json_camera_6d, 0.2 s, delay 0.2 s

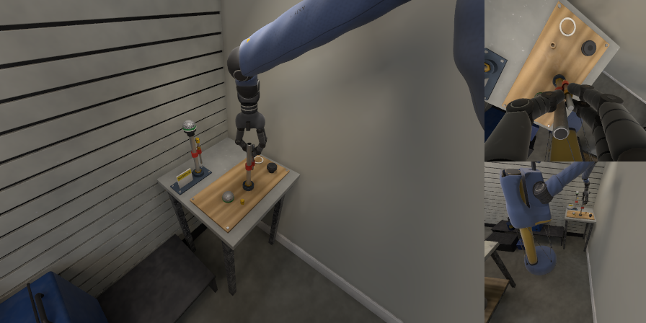R 40 -47 809, 8 77 64, 98 6 -20, 2, tips 0 -13 176, 15 13 178, -15 11 177. Base. Head 11 40. Camera 1463, 0 -76 -65
{"arm": {"position": [0.040, -0.047, 0.809], "rotation": [0.194, -0.638, 0.745, 0.978, 0.064, -0.200], "gripper": 0.002, "thumb": [0.000, -0.013, 0.176], "index": [0.015, 0.013, 0.178], "middle": [-0.015, 0.011, 0.177]}, "base": [0.000, 0.000, 0.000], "head": [0.200, 0.702]}

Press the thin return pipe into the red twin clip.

{"arm": {"position": [0.041, -0.019, 0.832], "rotation": [0.195, -0.638, 0.745, 0.978, 0.065, -0.200], "gripper": 0.001, "thumb": [0.000, -0.003, 0.172], "index": [0.015, 0.005, 0.175], "middle": [-0.015, 0.005, 0.175]}, "base": [0.000, 0.000, 0.000], "head": [0.200, 0.702]}
